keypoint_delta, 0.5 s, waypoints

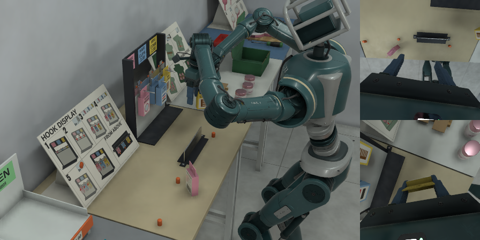R 109 906 1736, -9 91 40, 98 0 21, 57. L 65 755 1419, -4 100 3, 53 0 85, 79. Base. Camera 1056, 0 52 86, 100 -1 0

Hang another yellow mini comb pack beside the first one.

R449467568474498415402500500 L500500500 B500500500
